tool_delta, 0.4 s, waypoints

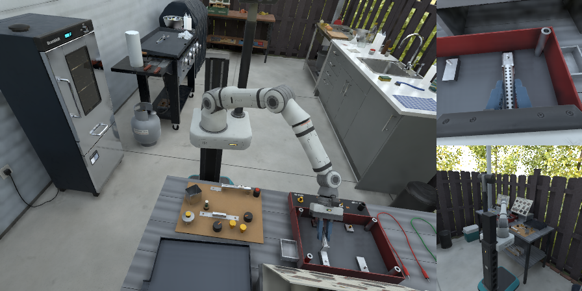R 462 804 465, -9 71 -70, -99 0 12, 20. Base. Camera 1726, 4 63 78, 100 -7 0

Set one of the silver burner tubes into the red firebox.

R496500504500500500480
